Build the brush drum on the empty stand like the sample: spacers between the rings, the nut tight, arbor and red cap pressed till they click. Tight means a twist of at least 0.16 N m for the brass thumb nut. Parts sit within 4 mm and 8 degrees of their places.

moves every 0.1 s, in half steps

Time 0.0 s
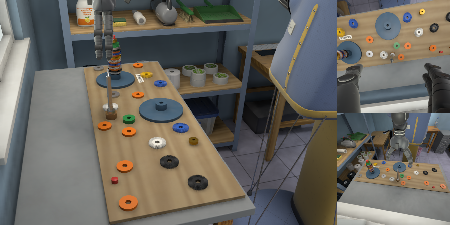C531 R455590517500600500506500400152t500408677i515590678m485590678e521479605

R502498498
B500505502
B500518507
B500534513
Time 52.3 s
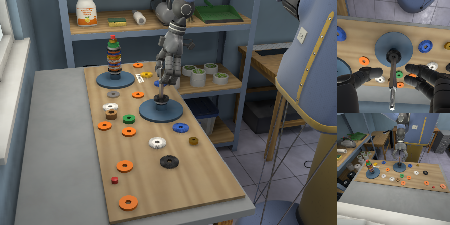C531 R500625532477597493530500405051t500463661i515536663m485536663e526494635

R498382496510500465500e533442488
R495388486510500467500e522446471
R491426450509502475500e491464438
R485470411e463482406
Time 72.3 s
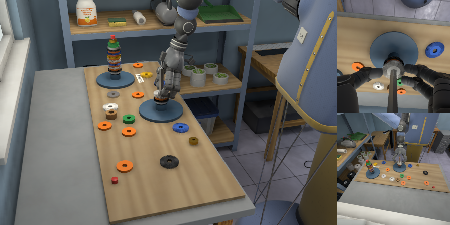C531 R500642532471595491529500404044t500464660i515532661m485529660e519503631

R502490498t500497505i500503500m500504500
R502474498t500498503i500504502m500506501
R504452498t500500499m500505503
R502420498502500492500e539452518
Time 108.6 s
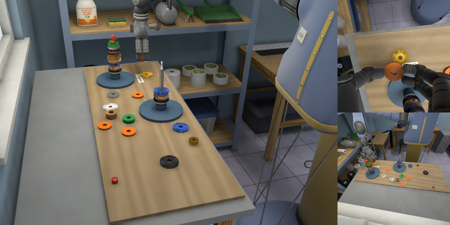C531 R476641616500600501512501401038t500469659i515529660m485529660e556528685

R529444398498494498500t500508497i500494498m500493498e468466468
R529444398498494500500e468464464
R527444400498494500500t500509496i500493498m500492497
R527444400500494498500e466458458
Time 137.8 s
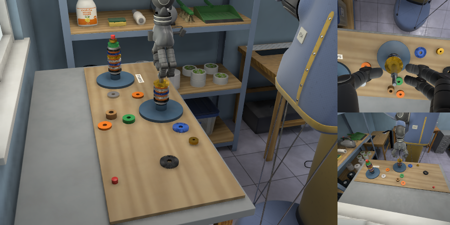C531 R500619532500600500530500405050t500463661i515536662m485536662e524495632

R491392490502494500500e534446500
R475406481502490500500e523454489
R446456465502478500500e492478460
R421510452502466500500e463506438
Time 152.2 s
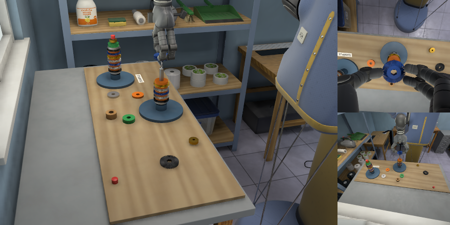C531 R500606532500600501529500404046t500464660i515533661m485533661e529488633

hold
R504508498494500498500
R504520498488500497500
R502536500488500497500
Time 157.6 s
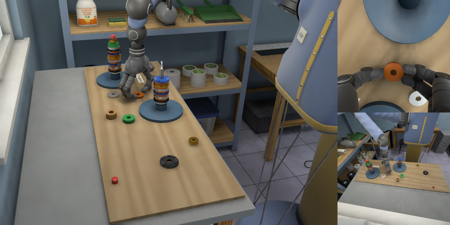C531 R476661562500600500431500427039t500466659i515528660m485528660e520526649

Rt500506499i500499499m500499499
hold
Ri500497499
R502496498m500497499
R502488498i500496499m500496499
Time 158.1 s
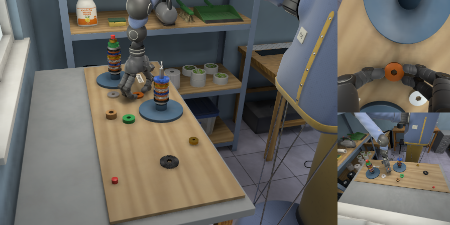C531 R476661562500600500431500427038t500469659i515529660m485530660e520526649

R504474498500498500500
R504456498500496500500t500505498i500495499m500495499e510478503
R508434492500486500500e514466503
R513414485500474500500t500507497i500494498m500495498e518452501
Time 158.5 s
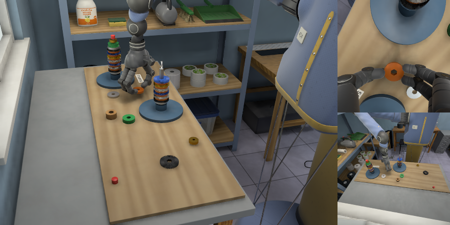C531 R476653562500600500435500424038t500468659i515529660m485529660e522521650

R517402479500466500500e520446499
R519400479500462500500e522444495
R519400479502460500500t500508496i500493497m500493497e522444493
R519400477502460500500e522446491
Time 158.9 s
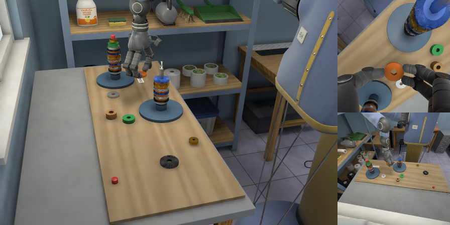C531 R479633558499600500457499410038t500468659i515529660m485529660e527509649

R521404475502460500500e519448489
R523410473500460498500t500510496i500492497m500492497e519450489
R526420467500460498500e515454483
R532432458500462500500e511460479
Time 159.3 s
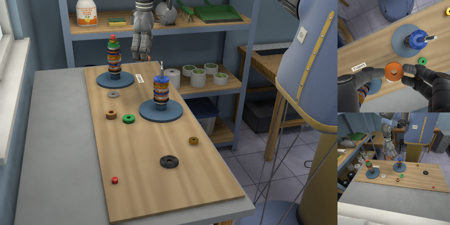C531 R484614552500600499484499401038t500469659i515529660m485529660e532498647

R539444450502462500500
R545454445502462500500
R549466439500460498500
R551478437500462498500e492478466
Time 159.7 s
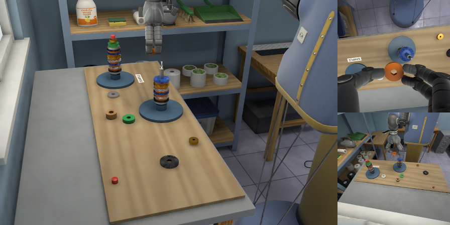C531 R493605542499600500512500401038t500469659i515529660m485529660e532490640

R545492443500470498500e488484467
R536506458500480500500e487496475
R523512473500488500500e487506489
R511508487e494508498
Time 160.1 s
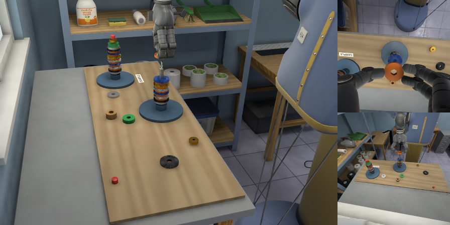C531 R500605533499600500529501404038t500469659i515529660m485529660e530487633

R504502496e496508504
R502498500498500498500e500506508
R502498498e500506506
R502498498500500500500e498506504
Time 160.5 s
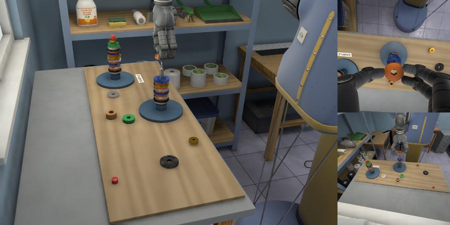C531 R500606532500600499529499404038t500469659i515529660m485529660e530488634

hold
hold
R504518498
R504538498500502502500
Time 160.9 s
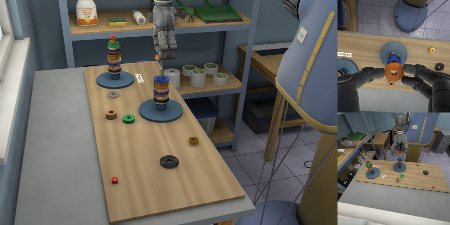C531 R500607532500600500529500404038t500469659i515529660m485529660e529489633

R502546498
R500538498
R502532498500500500500e488518497
R504528498
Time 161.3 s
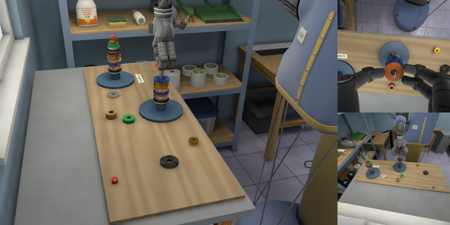C531 R500616532500600500529500404038t500469659i515529660m485529660e525493633

R504536498
R502546498
R502538498
R502518498
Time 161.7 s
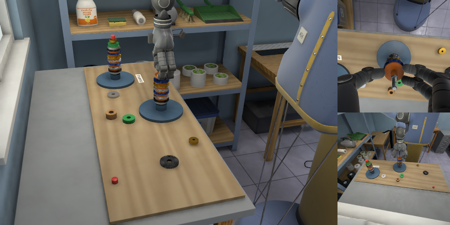C531 R500625532500600500529500404038t500469659i515529660m485529660e522498632

R502502498
hold
hold
Rt500505498i500496499m500496499
R502496498t500501500i500499500m500499500
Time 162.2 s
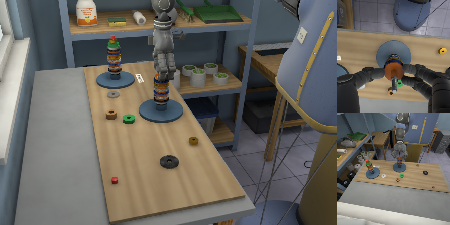C531 R500625532500600500529500404038t500469659i515529660m485529660e522499632

R502494498t500498500i500502500m500502500
R504490498t500497500i500503500m500503500
R504474498t500495500i500505500m500505500
R502452498t500493506i500511509m500510509e518474505
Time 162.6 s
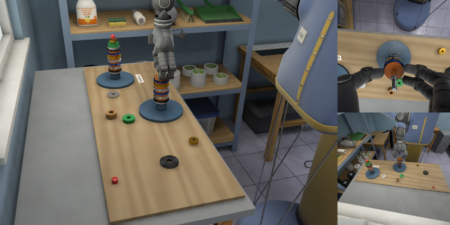C531 R500623532500600500529500404043t500466659i515532661m485532661e522498632

R502420498t500493508e530458508
R504402492i500506506m500506506e534450504
R508414462502504500500e515456475
R508444423502508500500e489468439
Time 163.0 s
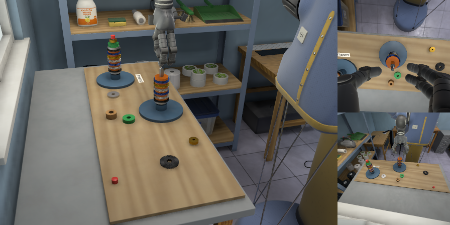C531 R501606530499600499528500404059t500459667i515541669m485541669e528487631

R508476395502512498500e467482412
R510498383500514498500e459494402
R512514383500516500500t500499500e457504400
R514524387498514500500e457514400
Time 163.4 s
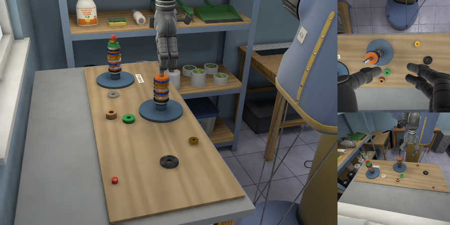C531 R502605507500600501518501402059t500459667i515541669m485541669e521484610

R514538391498514500500
R510548397498514502500
R509564401498516500500e455546406
R507572407498514500500
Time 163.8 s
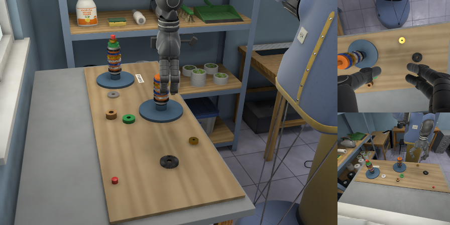C531 R505615485500600501507501400060t500458668i515541669m485541669e512490588

R509578413498514500500
R510582419498514502500
R508584421498514502500e467564416
R508586421498514502500e471564413
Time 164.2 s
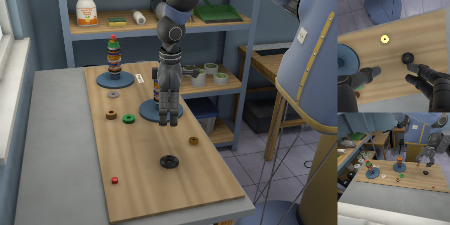C531 R507632468500600501497501400060t500458668i515541669m485541669e505502568

R508588425498512502500e474570419
R507588436498510500500e476572431
R504580460498508500500e481564453
R501564482
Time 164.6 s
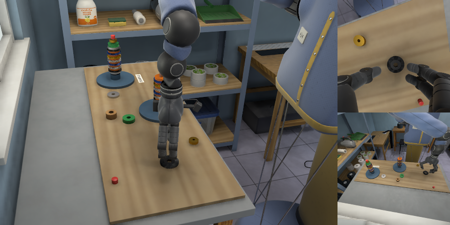C531 R508650455501600501490501401060t500458668i515541669m485541669e501515553

R502540496
R502520498
hold
R502500500
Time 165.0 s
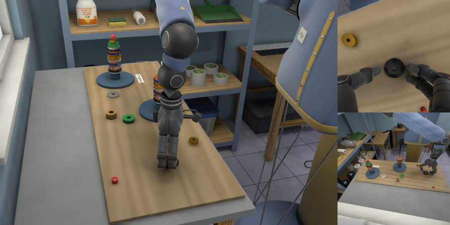C531 R508656454500600500489500401060t500458668i515541669m485541669e500520552

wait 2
R502498498
hold
R502500498t500502498i500495494m500495494
R502512498t500505493i500495493m500495493
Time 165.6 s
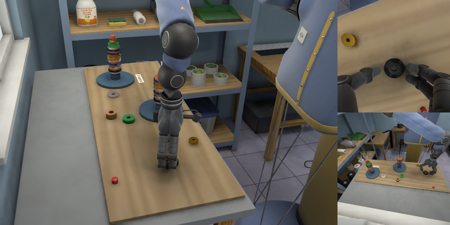C531 R508656455500600500489500401058t500458667i515539668m485539668e500520552

R504522496i500495492m500495492
R504524496t500503495i500496496m500496496
R502514498i500496498m500496498
R502504498t500501498i500496500m500496500
